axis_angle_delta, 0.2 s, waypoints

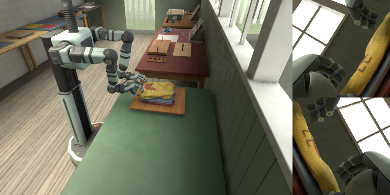R 503 -48 897, 79 0 -61, 58 33 75, 34, tips 12 16 104, 17 63 104, 3 63 105, -10 59 102. L 493 86 897, 79 -2 -61, -59 26 -77, 34, tips 12 -17 104, 17 -64 104, 4 -63 104, -10 -60 102. Base. Camera 791 -1081 1610, -19 80 -58, 98 22 -2

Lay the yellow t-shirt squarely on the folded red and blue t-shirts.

right position: -2.4 -0.1 1.6; rotation: 0.11 0.93 -0.36 0.4; gripper: 4.3; thumb: 0.0 -0.5 0.0; index: 0.0 0.4 0.1; middle: 0.0 0.5 0.0; ring: 0.0 0.8 0.0
left position: -2.4 0.2 1.5; rotation: -0.06 1.00 -0.04 0.5; gripper: 4.3; thumb: 0.0 0.5 0.0; index: 0.0 -0.4 0.1; middle: 0.0 -0.4 0.0; ring: 0.0 -0.8 0.0
base: 0.0 0.0 0.0
